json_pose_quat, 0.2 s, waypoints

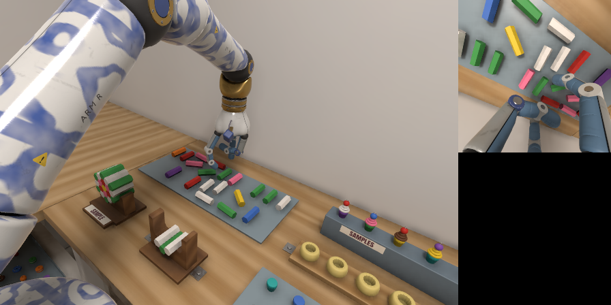R 630 26 890, -2 -1 -100, 15 99 -1, 58, tips 0 28 103, 36 20 147, -36 20 147. Base. Camera 81 -240 1252, 79 39 -48, 47 -88 7
{"arm": {"position": [0.630, 0.026, 0.890], "rotation": [0.008, -0.075, -0.997, 0.005], "gripper": 0.058, "thumb": [0.000, 0.028, 0.103], "index": [0.036, 0.020, 0.147], "middle": [-0.036, 0.020, 0.147]}, "base": [0.000, 0.000, 0.000]}

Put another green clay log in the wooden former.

{"arm": {"position": [0.641, 0.028, 0.874], "rotation": [0.002, -0.076, -0.997, 0.005], "thumb": [0.000, 0.029, 0.103], "middle": [-0.036, 0.021, 0.147]}, "base": [0.000, -0.001, 0.000]}
